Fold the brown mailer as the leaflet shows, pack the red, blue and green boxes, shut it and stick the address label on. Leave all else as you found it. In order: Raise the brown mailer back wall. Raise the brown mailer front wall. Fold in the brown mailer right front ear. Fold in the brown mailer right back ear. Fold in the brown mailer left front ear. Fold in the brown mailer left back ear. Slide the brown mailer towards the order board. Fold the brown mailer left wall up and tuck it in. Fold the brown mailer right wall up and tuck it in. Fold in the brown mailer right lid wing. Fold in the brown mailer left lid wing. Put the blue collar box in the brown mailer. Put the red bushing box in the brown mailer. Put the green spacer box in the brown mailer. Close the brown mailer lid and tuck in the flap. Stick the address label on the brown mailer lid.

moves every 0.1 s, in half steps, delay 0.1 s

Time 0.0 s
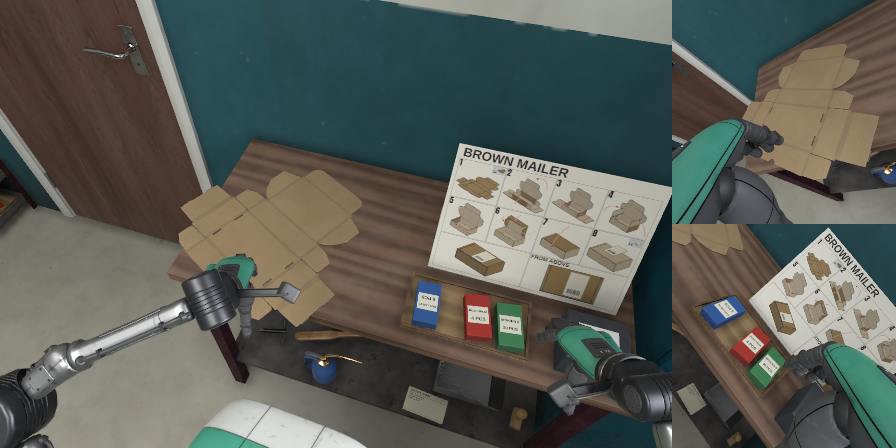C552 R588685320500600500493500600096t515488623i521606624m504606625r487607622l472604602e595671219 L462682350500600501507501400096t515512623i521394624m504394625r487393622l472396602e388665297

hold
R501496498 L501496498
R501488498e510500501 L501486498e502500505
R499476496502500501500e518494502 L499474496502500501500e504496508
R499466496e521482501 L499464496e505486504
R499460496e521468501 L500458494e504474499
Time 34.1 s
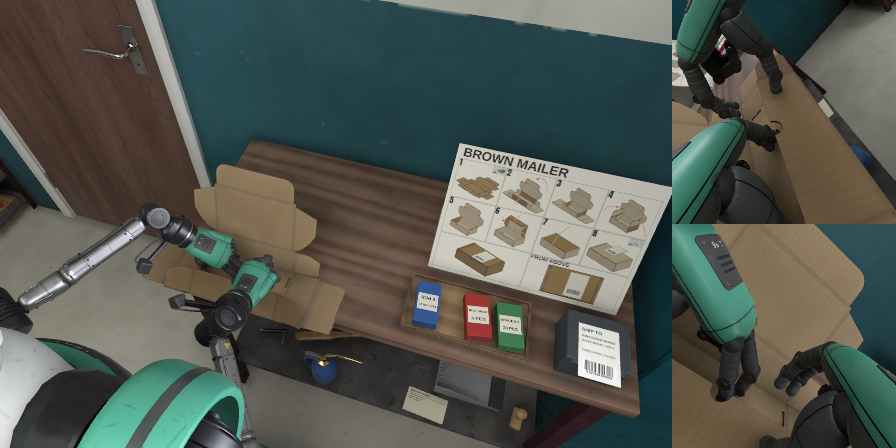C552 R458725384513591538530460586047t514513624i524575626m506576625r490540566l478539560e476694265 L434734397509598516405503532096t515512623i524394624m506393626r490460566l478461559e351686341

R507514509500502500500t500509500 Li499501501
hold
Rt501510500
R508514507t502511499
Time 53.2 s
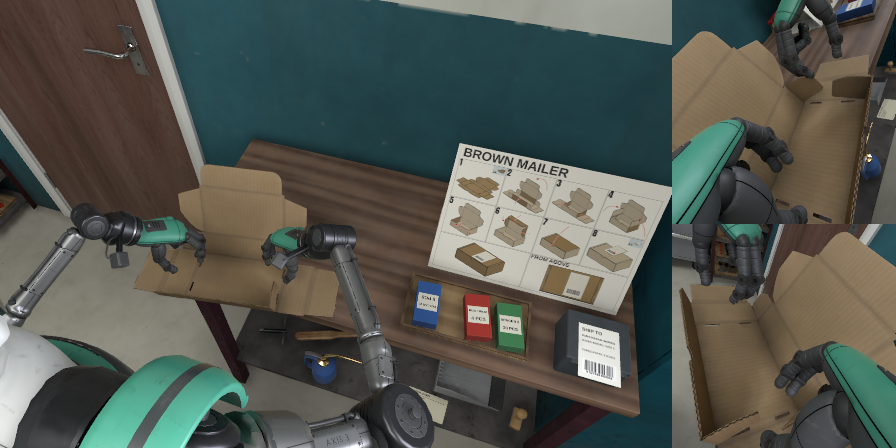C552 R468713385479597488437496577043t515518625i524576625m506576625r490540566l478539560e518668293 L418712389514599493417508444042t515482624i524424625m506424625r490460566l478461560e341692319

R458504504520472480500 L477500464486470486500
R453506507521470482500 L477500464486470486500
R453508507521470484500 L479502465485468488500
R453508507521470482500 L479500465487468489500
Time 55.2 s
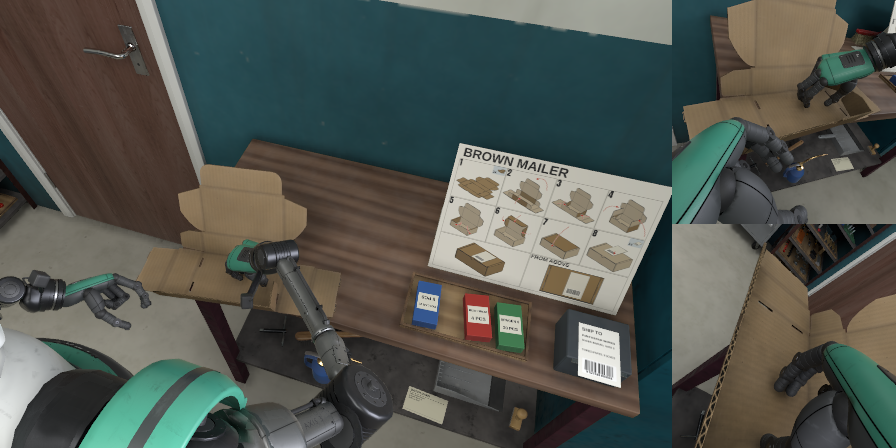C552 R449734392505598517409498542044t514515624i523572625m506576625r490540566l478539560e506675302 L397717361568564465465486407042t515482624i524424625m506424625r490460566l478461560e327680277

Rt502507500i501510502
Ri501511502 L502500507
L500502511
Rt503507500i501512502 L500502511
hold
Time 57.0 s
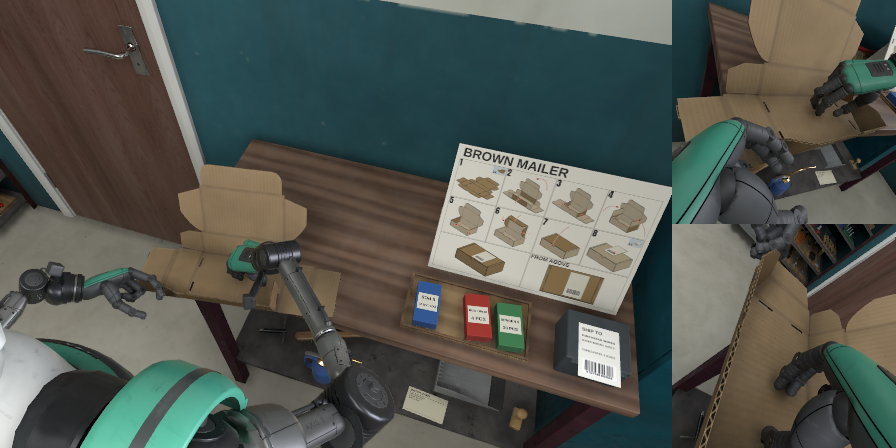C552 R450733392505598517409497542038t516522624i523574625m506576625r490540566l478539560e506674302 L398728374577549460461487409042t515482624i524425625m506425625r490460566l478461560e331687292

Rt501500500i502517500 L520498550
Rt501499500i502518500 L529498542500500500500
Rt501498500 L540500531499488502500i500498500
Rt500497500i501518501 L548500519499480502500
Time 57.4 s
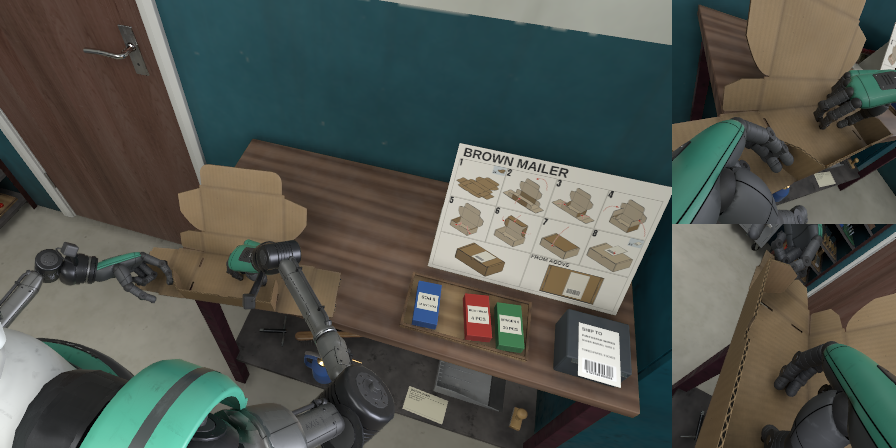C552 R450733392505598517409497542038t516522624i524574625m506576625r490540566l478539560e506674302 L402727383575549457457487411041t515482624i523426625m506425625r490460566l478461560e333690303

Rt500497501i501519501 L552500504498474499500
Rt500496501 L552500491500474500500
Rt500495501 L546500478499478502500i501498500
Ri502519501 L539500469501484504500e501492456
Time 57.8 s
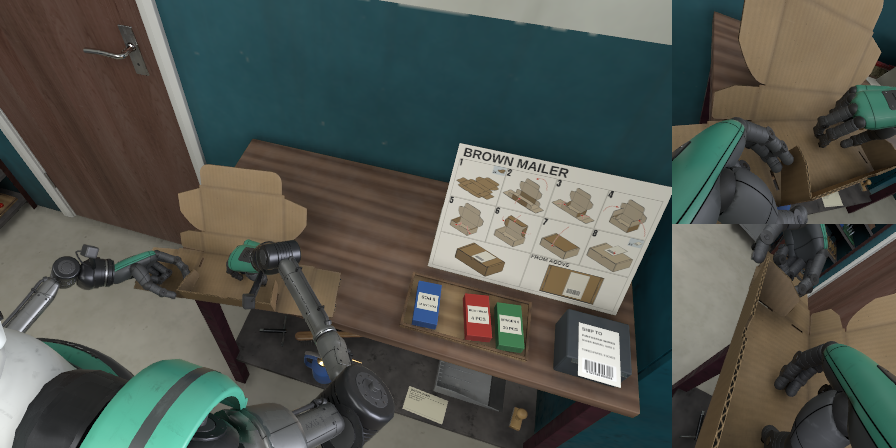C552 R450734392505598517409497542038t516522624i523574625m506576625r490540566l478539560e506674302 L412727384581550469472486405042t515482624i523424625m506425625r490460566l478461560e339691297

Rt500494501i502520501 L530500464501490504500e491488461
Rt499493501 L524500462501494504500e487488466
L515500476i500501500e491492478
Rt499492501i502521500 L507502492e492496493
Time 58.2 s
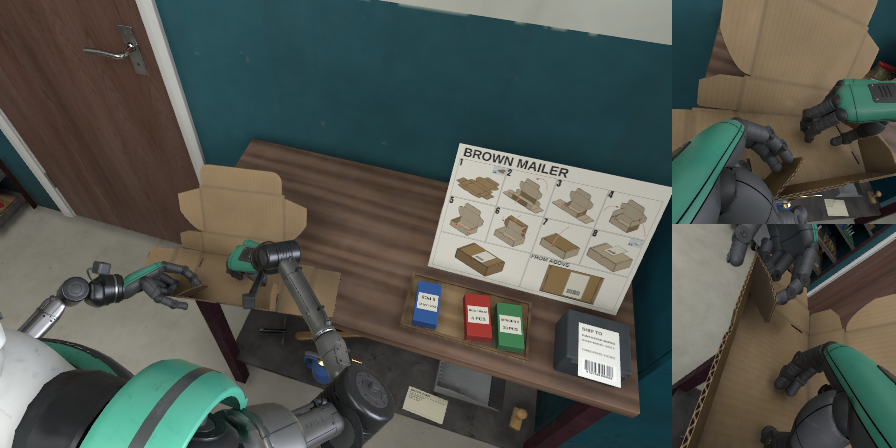C552 R450733392505598517409497542039t516521624i523574625m506576625r490540566l478539560e506674302 L419726377582552476481487403043t515482624i524423625m506424625r490460566l478461560e338690289

hold
Rt499491501i502521500
Rt498491501
Rt498491501
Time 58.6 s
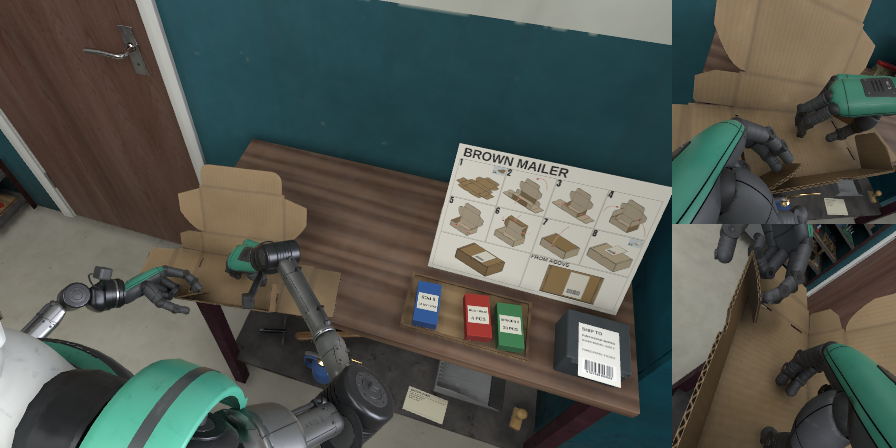C552 R450733392505598517409497542042t516520624i523580626m506576625r490540566l478539560e506675302 L420726375582552477481487403043t515482624i524424625m506424625r490460566l478461560e337689288

Rt498490501i502515500 L501504504
Rt497490501i502513500
hold
Rt497490501i503512501
Rt498493501i502510500 Lm500501500
Rt499502500i501500500m500498500r500500499l500500499 Lm500502501
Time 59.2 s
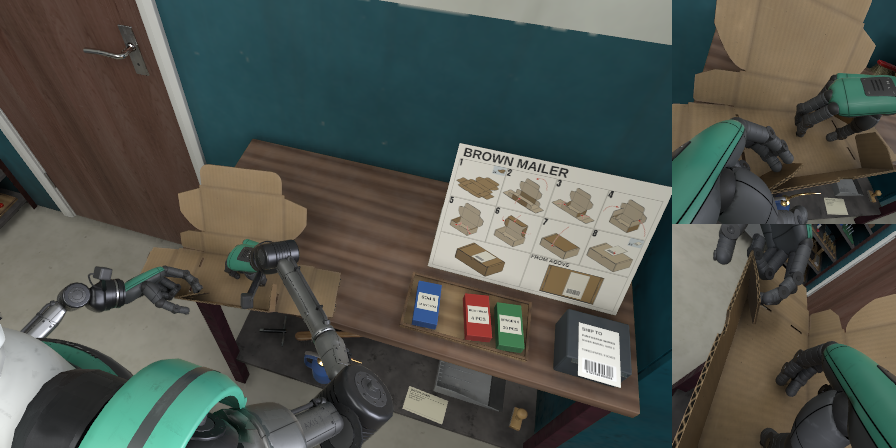C552 R449733392505598517410497543044t516519624i523580626m506576625r490540566l478539560e506675302 L420726375582552477481487403043t515482624i524424625m506424625r490460566l478461560e337689288

Rt501510498i500496499m500496499r500500497l501500497 L499504510
Ri500495499m500496499 L498508525
Rr500500497l501501497 L497510539
Rt501509499r500500497l501501497 L495510543
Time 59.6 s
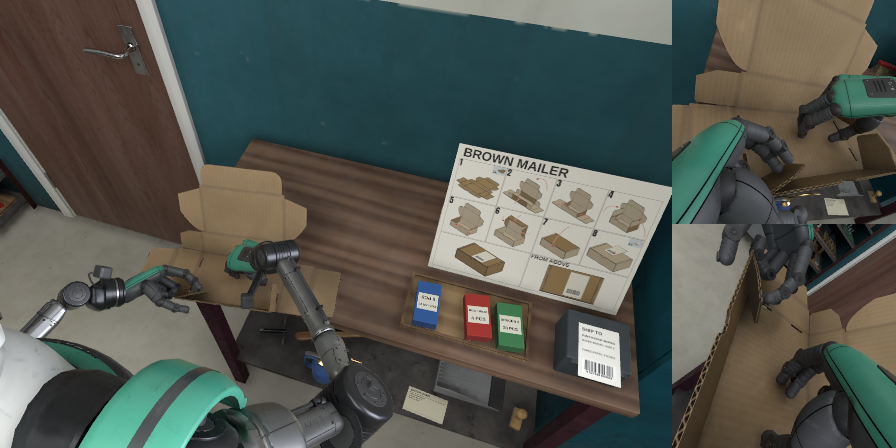C552 R450734392505598517410497543043t515518624i524581625m506572624r490540563l479539557e506675302 L419727377582552477481487403042t515482624i524424625m506425626r490460566l478461560e337689289

L495510543m500500499
Rm500501500r500500497l500500498 L495510545m500499499
Rt501508499l500500498 L477508541
Rr500501498l500501498 L438502531502498501500
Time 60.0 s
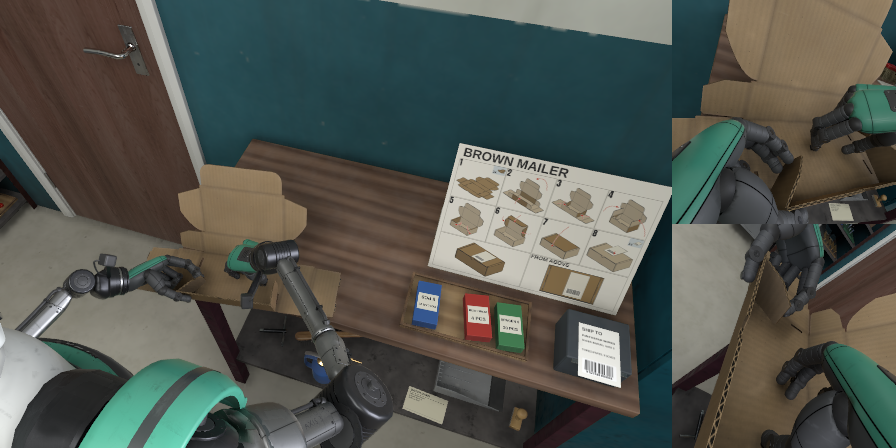C552 R450734392505598517410498543043t515518624i524581625m506571624r490540560l479540554e506675302 L418729384582552476480486403043t515483624i524424625m506425625r490460566l478461560e338691297

L409496533508500503500
Rt501509500r500501499l500501499 L406490554516504504500t499496500
Rm500499500r500501499l500501499 L424488575522508504500t500499500
Rr500501499 L442488590522510504500
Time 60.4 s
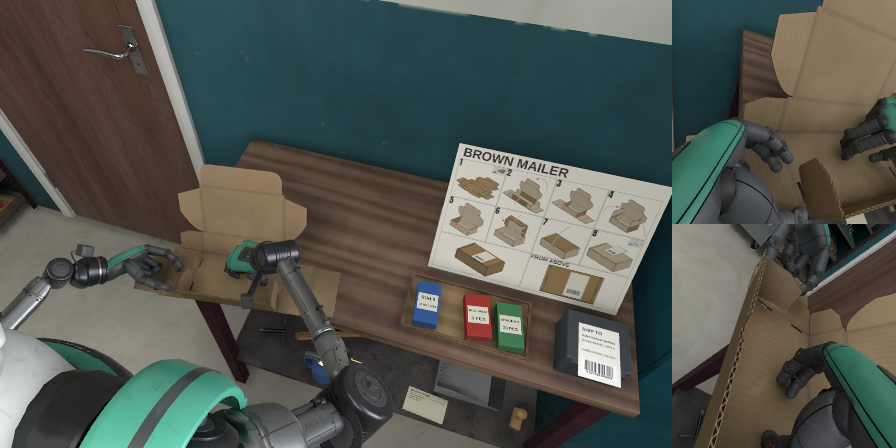C552 R449734392505598517410498543044t515518624i524581624m506572624r490541558l479541552e506675302 L403728392581555479480492402043t515482624i524424625m506425625r490460566l478461560e331689300

Rt501509499 L466496600518512504500
Rt501508499m500501500r499501499 L495502609507512505500
Rt501507499 L517508612501512504500
Rt501506500i500496501r500501500l500500501 L525512615497510503500
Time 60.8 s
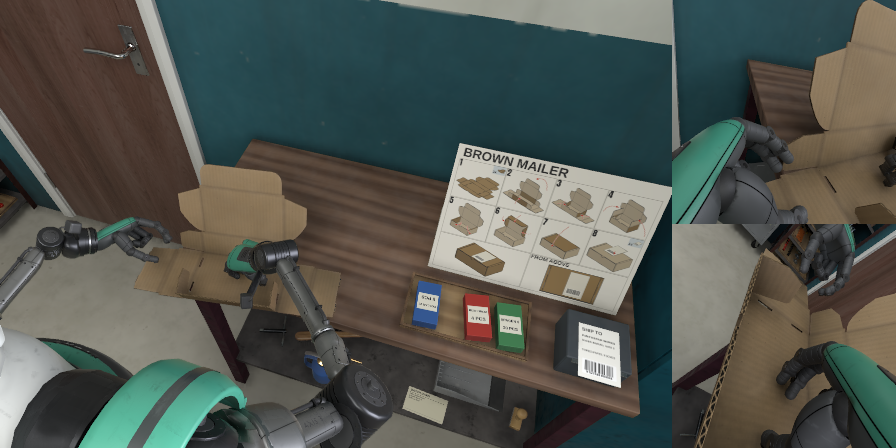C552 R449734392506598517410498543043t515518624i524581624m506571624r490542557l478541552e506675302 L396726411578559479472503404042t515482624i524424625m506425625r490460566l478461560e332689318

Rt501507500i500495501r500500501 L531514604497510503500
Rt501508499 L539518582497508503500
L546522550
L550528520497500501500
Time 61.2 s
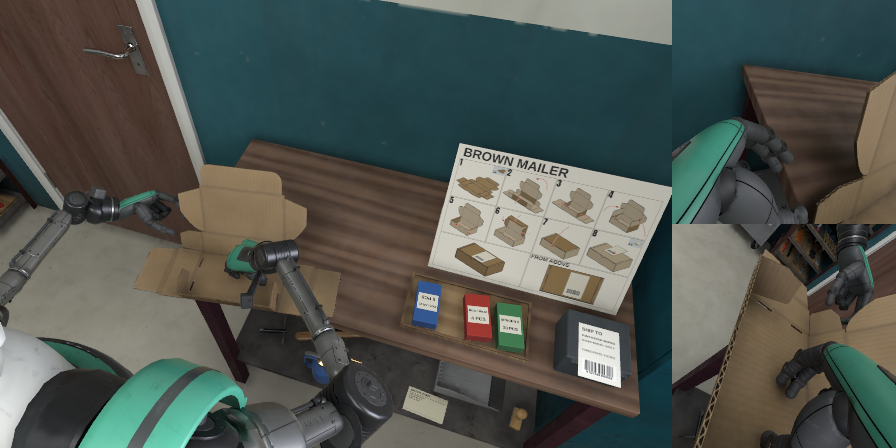C552 R449734392505598517410497543044t515517624i523580625m506572624r490542558l478541552e506675302 L402728430576559472465501406042t515482624i524424625m506425625r490460566l478461560e343684341

L541524491499498497500
L520512469498494495500
Rt501504500 L499500455498490493500
Rt501502500i500497500m500501500 L488494449498488493500
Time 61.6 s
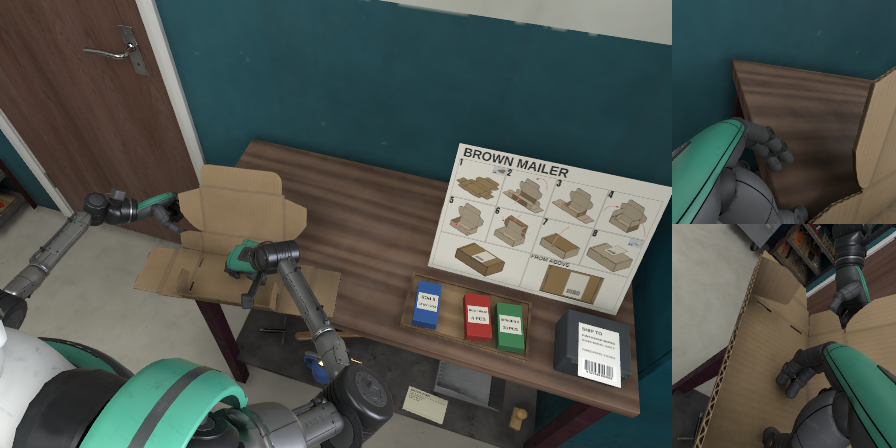C552 R449734392504598517409496542040t514521623i523579625m506572624r490542558l478541552e506675302 L410732430577557472465500406042t515482624i524424625m506425625r490460566l478461560e347685342

Rt501500500r500500501l501499501 L489496447496486492500
Rt501499501i500498501m500502501r500499502l501499502 L500498447496484492500
Rt501499501r500499503l501499503 L514500450496482492500
Ri500499501r500499503 L529500455497484490500t500502500
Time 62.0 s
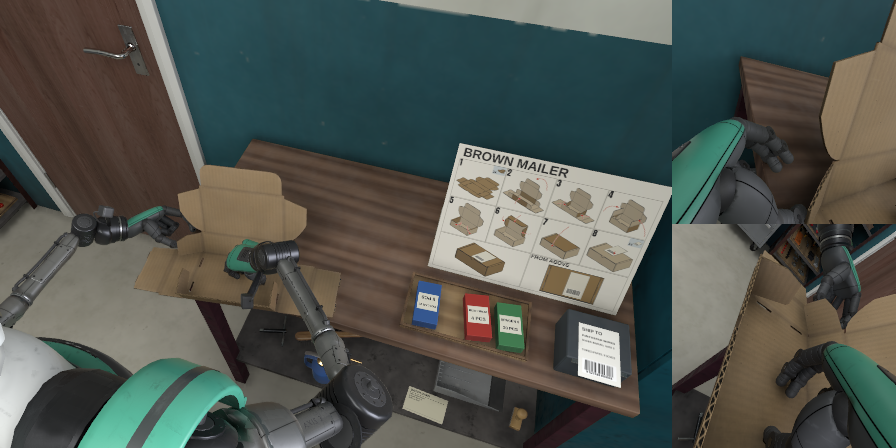C552 R449734392504598517409496542039t514522623i523579625m506574625r490542559l479541553e506675302 L408730419582553479475500403041t515481624i524424625m506425625r490460566l478461560e342690326

Rt501498501l500499502 L541500468497488490500
Rr500500502 L550498484497494490500t500503500
Rl500500502 L555494501497496490500
Rm500501500r500500502 L553494517499498491500
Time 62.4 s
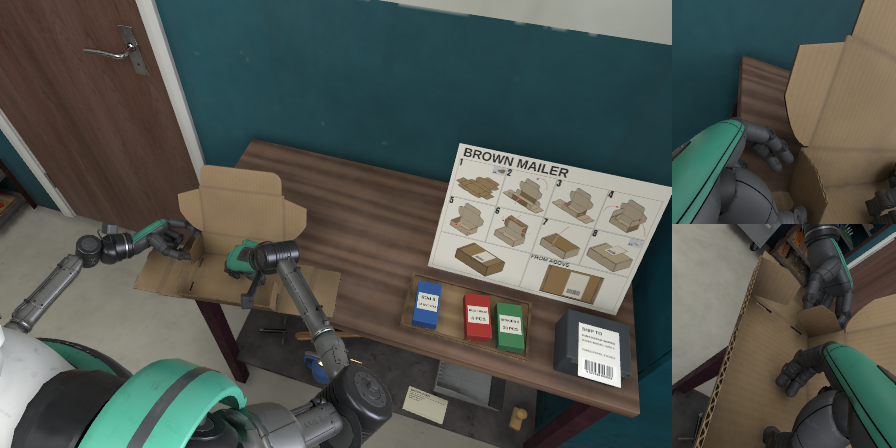C552 R449734392504598517409496542040t514522624i523578625m506574625r490541562l478539556e506675302 L415729412587548486484500401042t515482624i524424625m506425625r490460566l478461560e344693316

L551496531
Rt501497501 L545500541499500497500t501500501e522496546
Rr500500501 L535502538e509492546
Rl501499501 L517504525e501494528
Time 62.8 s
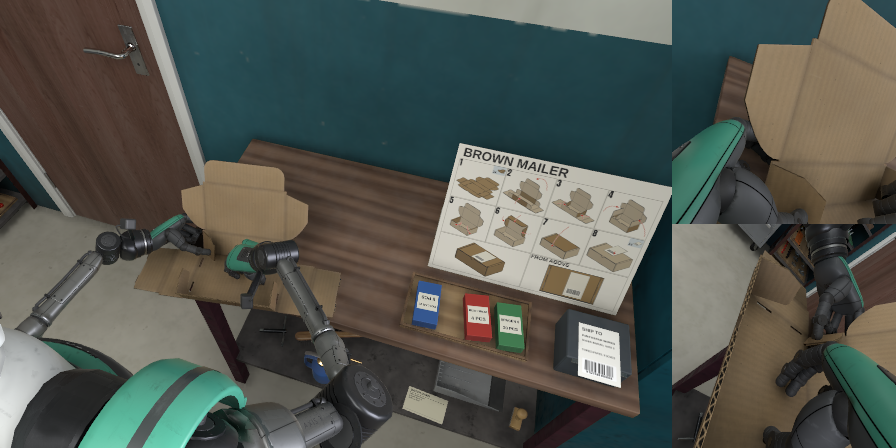C552 R449734392504598517409497542040t514522624i523578625m507575625r490541564l478540558e506675302 L425728416589544486484500401045t514485624i524424625m506425625r490460566l478461560e350693322

R510534495 Lt501497500
Li499501500
Lt501496499
hold
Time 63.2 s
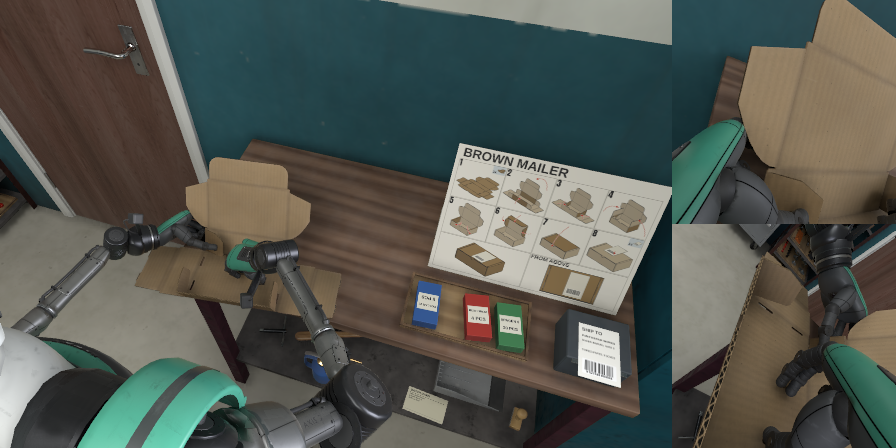C552 R449734392505598517410497543040t514521624i522578625m507575625r490541565l479539559e506675302 L427728419589543486485500401045t515484625i524424625m506425625r490460566l478461560e350692325

Ri501500500
Lt500497500
L496500494t500499500i501498500m500498500
L482496474501504503500
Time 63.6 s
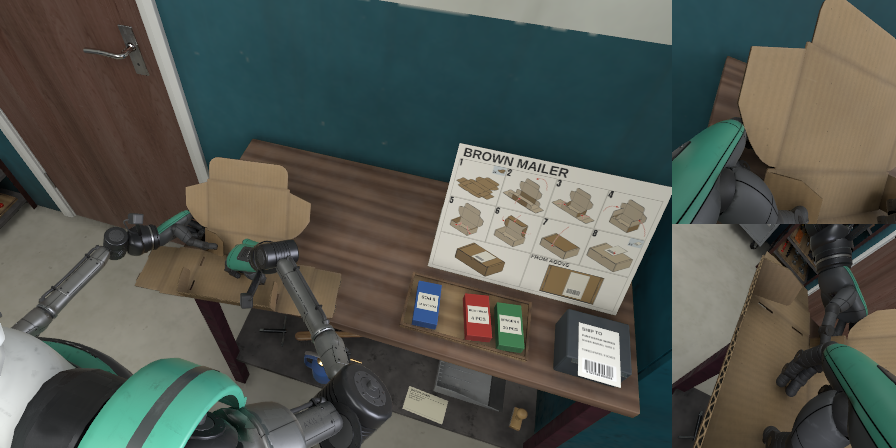C552 R449734392505598517410497543040t514522624i523579625m507575625r490541565l479539559e506675302 L427728419589543486485500401042t516482624i523425625m506425625r490460566l478461560e350692325

L468498459t500501500
L464502457
L462504469499504502500
L455500488501508504500t500501500
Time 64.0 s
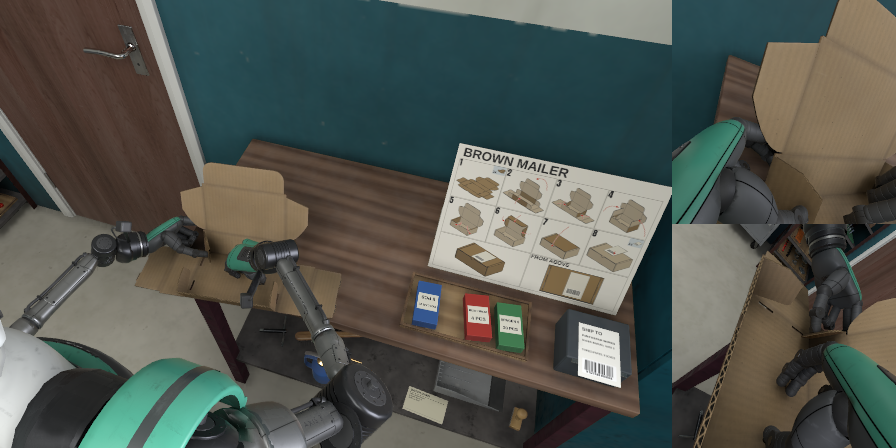C552 R449734392505598517410497543040t514522624i523579625m507575625r490541565l479539559e506675302 L421728412588544485483500401045t516482624i524422625m506423625r490460566l478461560e344693318

L451492501501514509500i499502500
L454484505503522516500
L461478503505526521500
L468476501508528524500
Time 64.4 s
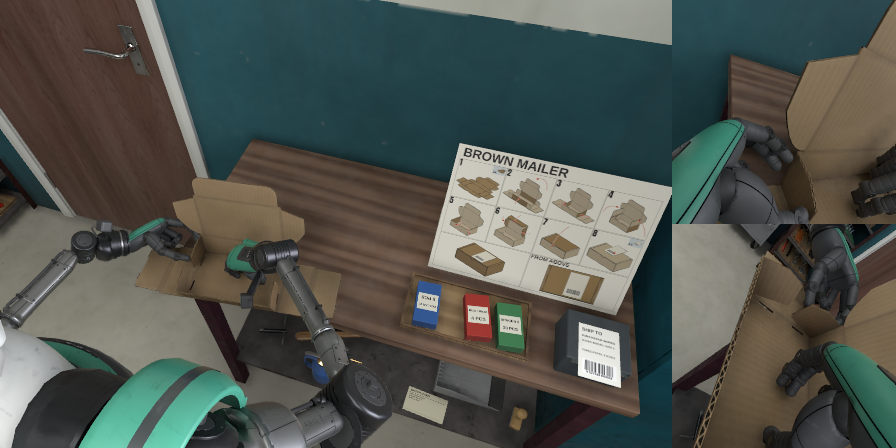C552 R449734392505598517410497543040t514522624i523579625m507575625r490541565l479539559e506675302 L412726410584550478474500403045t515483624i524423625m506423625r490460566l478461560e337690319

L470480489511528523500
L467488469517524519500
L464496451522522516500
L463498444524522515500
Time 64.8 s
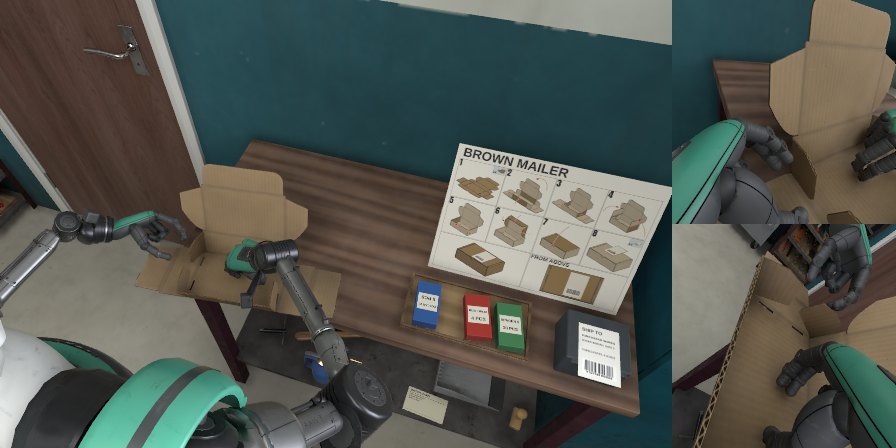C552 R449734392505598517410497543040t514522624i523579625m507575625r490541565l479539559e506675302 L404722406570564469457503410045t515483624i523423625m506423625r490460566l478461560e329686322

L462498446524522515500
L461498448525522513500
L463496449525522513500
L463496449525522513500
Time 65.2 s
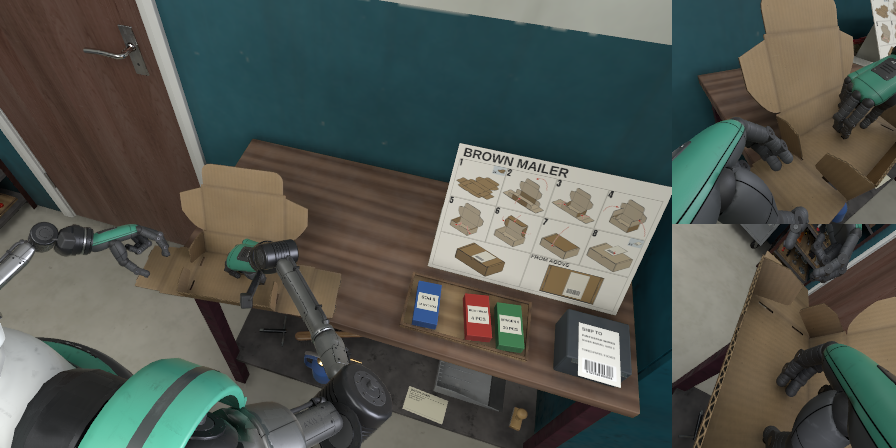C552 R449734392505598517410497543040t514522624i523579625m507575625r490541565l479539559e506675302 L395722395558577472443514419045t515483624i523423625m506423625r490460566l478461560e320683313

L465502449525520513500
L467512450526518511500
L471524451529518508500
L477538451531516503500
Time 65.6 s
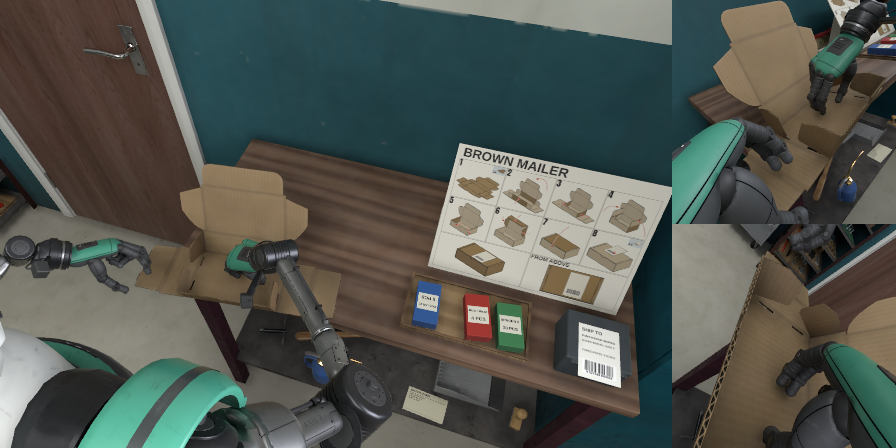C552 R449734392505598517410497543040t514522624i523579625m507575625r490541565l479539559e506675302 L387723384547586481431522431045t515483624i523423625m506423625r490460566l478461560e313678303

L480546455532514501500
L482548455532514501500
L485540465527512501500
L492524482
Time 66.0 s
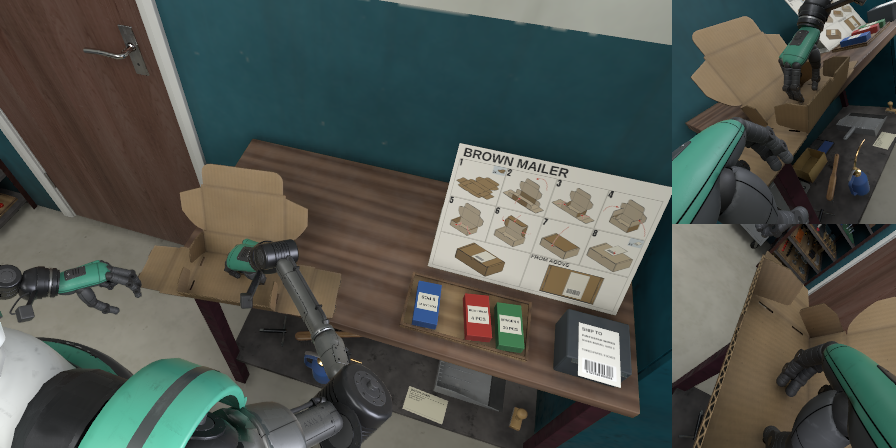C552 R449734392505598517410497543040t514522624i523579625m507575625r490541565l479539559e506675302 L382731374545589496424536445045t515483624i523423625m506423625r490460566l478461560e314676290

L499508497504502499500
hold
hold
hold
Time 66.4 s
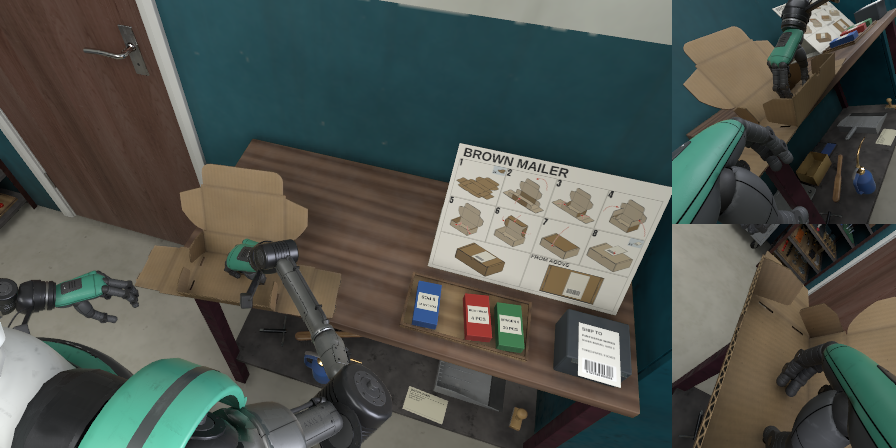C552 R449734392505598517410497543040t514522624i523579625m507575625r490541565l479539559e506675302 L381734372545589501423539450045t515483624i523423625m506423625r490460566l478461560e316677286

hold
hold
L503500503
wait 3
L503544503510496497500
L506588506519490494500
L508612507524486494500
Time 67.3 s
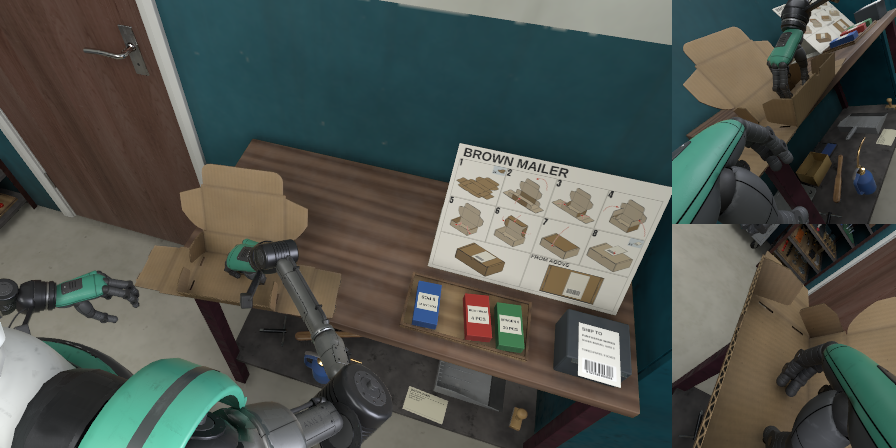C552 R449734392505598517410497543040t514522624i523579625m507575625r490541565l479539559e506675302 L381736372546589503424541450045t515483624i523423625m506423625r490460566l478461560e317677286

L509606512524488494500
L510584527518490496500
L511554546514492497500
L506508553
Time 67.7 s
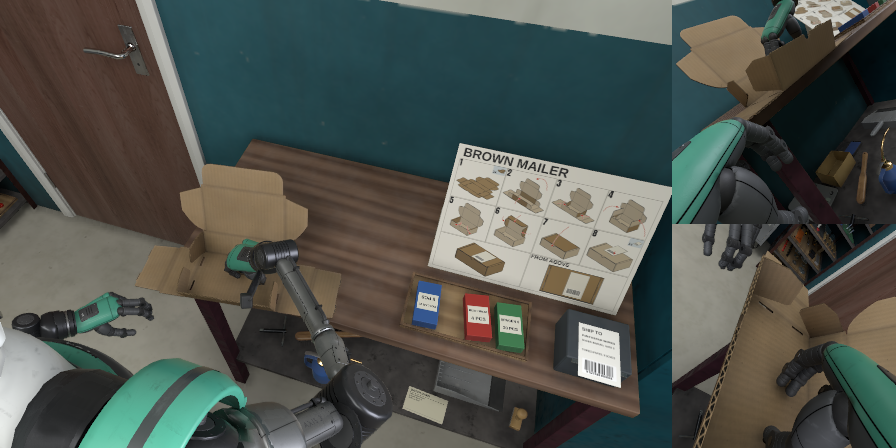C552 R449734392505598517410497543040t514522624i523579625m507575625r490541565l479539559e506675302 L383756375549584521430553451045t515483624i523423625m506423625r490460566l478461560e333687285

Rl500500499 L503470546
Rr500500499 L500440530501502503500
L503428514504506501500
L509426512508510501500
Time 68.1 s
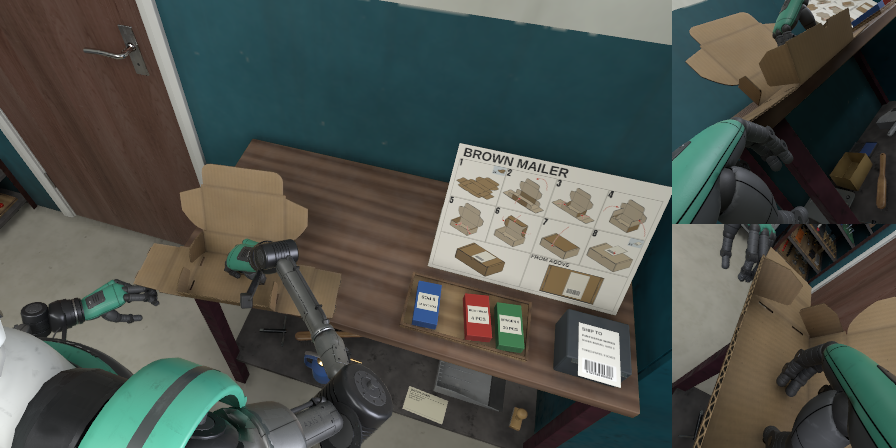C552 R449734392505598517410498543040t514522624i523579625m507575625r490541565l479539558e506675302 L384753383550583524431555452045t515483624i523423625m506423625r490460566l478461560e334688290

L515430516511516500500
L518438521510526497500
L517446525508534494500
L513456528505536493500
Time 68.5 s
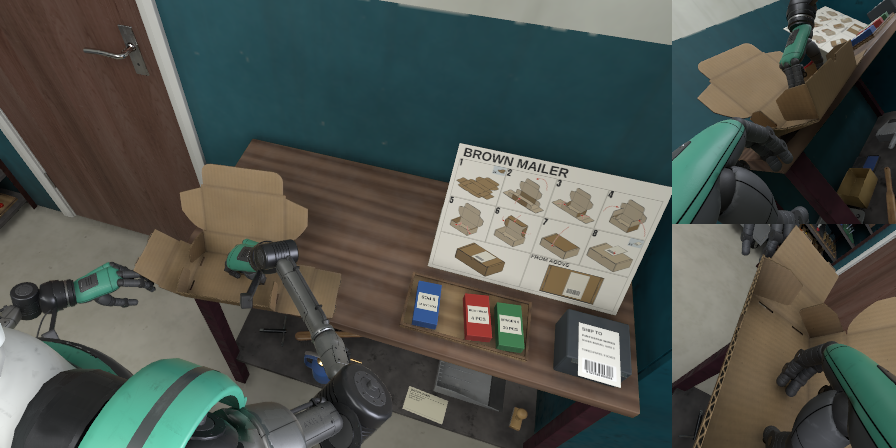C552 R449734392505598517410497543040t514522624i523579625m507575625r490540564l479539558e506675302 L386738386552582524427558464045t515483624i523423625m506423625r490460566l478461560e329686291

L513464528503536492500
L515466529501536492500e486498580
L517466529501536492500
L526466528501534492500
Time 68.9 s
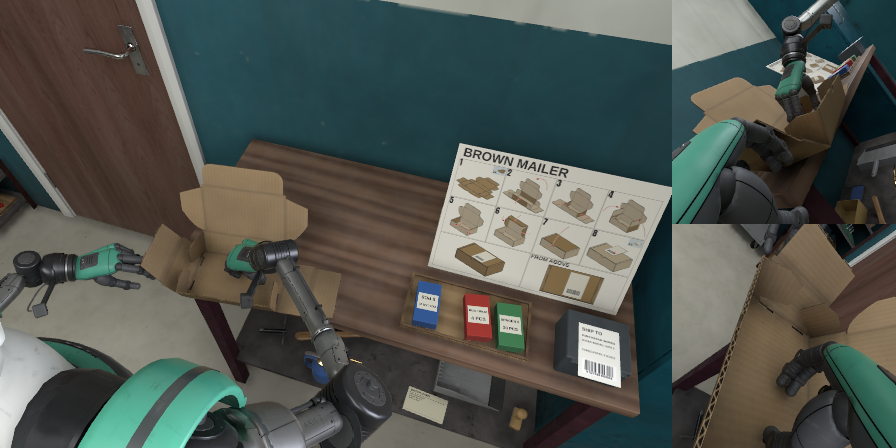C552 R449734392505598517410497543040t514522624i523579625m507575625r490540564l479539558e506675302 L389730390561578512423562485045t515483624i523423625m506423625r490460566l478461560e325686306

L537466526499530491500m500499501
L546464525499526491500
L549464524499526491500
L551468523498524493500
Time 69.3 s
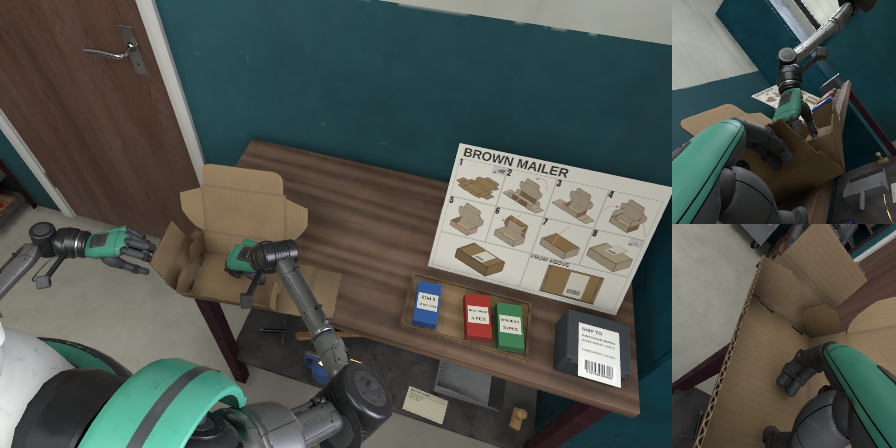C552 R449734392505598517410498543040t514522624i523579625m507575625r490540564l479539558e506675302 L396722394567574498426567502045t515483624i523423625m506423626r490460566l478461560e328686321

L553474519499520497500m499498500
L557486512501512504500
R510528495 L560498505502504511500
R511504493494502498500 L555510501506498519500
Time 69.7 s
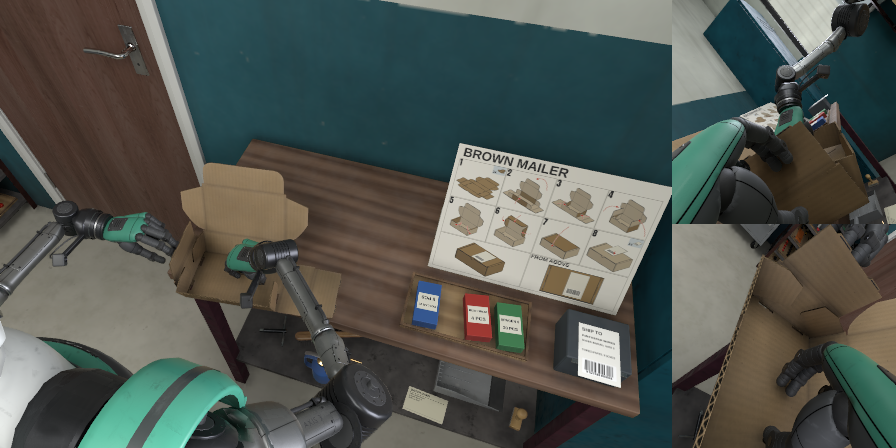C552 R449734392505598517410498543040t514522624i523579625m507575625r490540564l479539558e506675302 L407716397568573488428569512045t515483624i523423625m506423626r490460566l478461560e334686331

R511474493491508501500 L547518500510496527500
R508446494489518507500 L529520502514494531500m501499499
R508426496487528512500t500498500i501497500r500500502l500500502 L512512502514494531500
R510434491484530515500 L487484500509496522500m501500500
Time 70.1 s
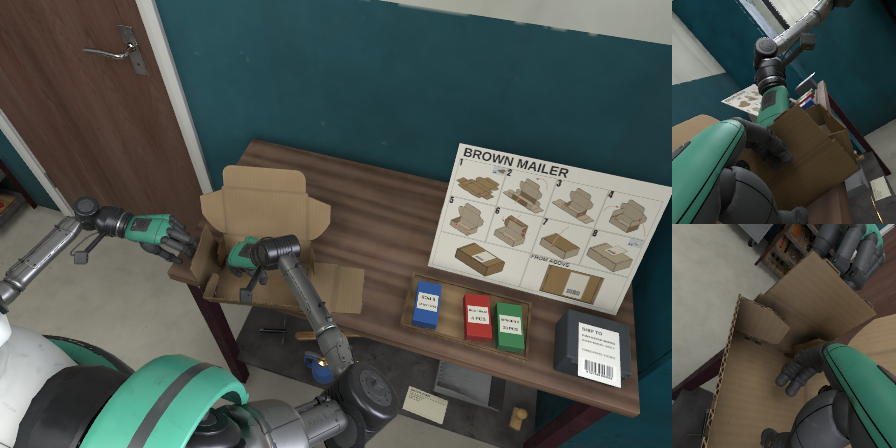C552 R451729391504599512412498548043t515519625i523578625m507575625r490540564l479539558e508674302 L416720397555583494418555515045t515483624i523423625m506422625r490460566l478461560e335686332

R508458494488520510500i500498500 L484476498m500501500
hold
L498500499m500501500
L500502500500500500500
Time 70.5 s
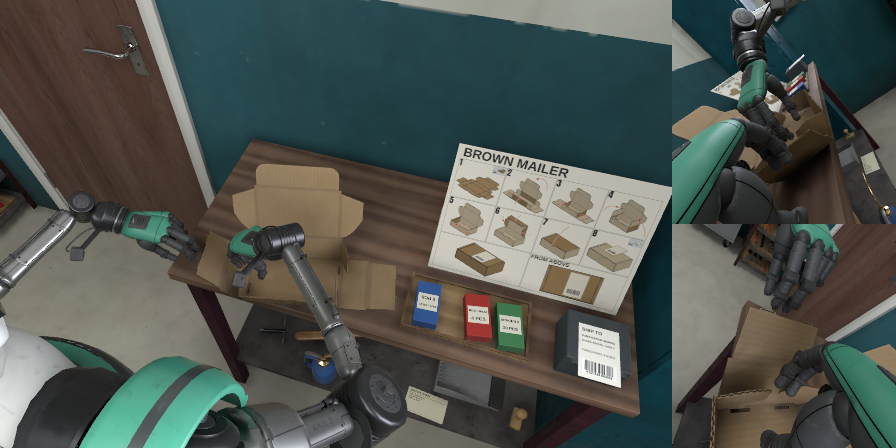C552 R452720390499600504420496560043t515518625i524576625m507575625r490540566l478539560e510672301 L413717397546589499412546515045t515483624i523423625m506422625r490460566l478461560e331684332

hold
R501498498 L500498500
R499490496499504502500 L494490498
R500482494496512505500 L486478497501500503500
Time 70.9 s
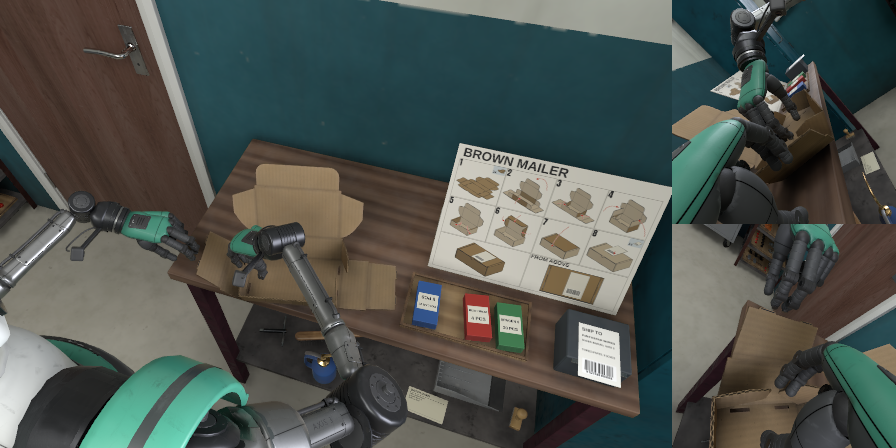C552 R452719390499600504420497560043t515518625i524576625m507575625r490540566l478539560e510672301 L413717397546589499412546515045t515483624i523423625m507423625r490460566l478461560e331684332

R507478492492520512500 L475458493502500513500
R518476492487526519500 L469438493505500527500
R526480492484528522500 L480434491506500536500
R530488494486530522500 L503446486507500541500
